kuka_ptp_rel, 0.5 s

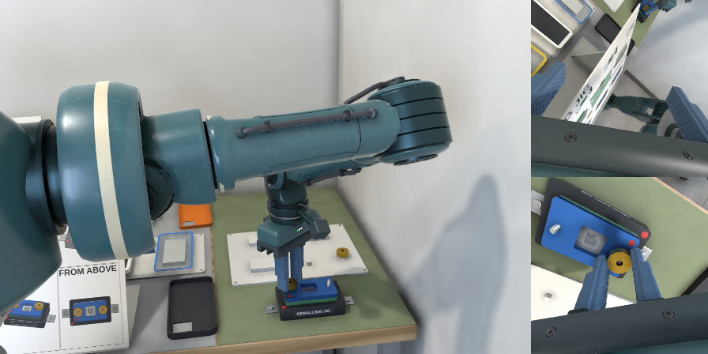R joints 19 95 -46 114 -97 63 166, 312 -455 910, 0 0 -100, -59 81 0, 25. L joints 73 33 -45 102 -72 87 5, 426 35 1212, -10 -73 -68, -87 -26 41, 110. Torso joints 464. Base. Camera -497 -271 1435, 91 -17 -37, -20 -98 -4

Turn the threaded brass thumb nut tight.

R: PTP_REL {A1 -0.44, A2 0.01, A3 0.43, A4 -0.01, A5 0.01, A6 0.02, A7 -24.43}
R: GRIP(39.9)
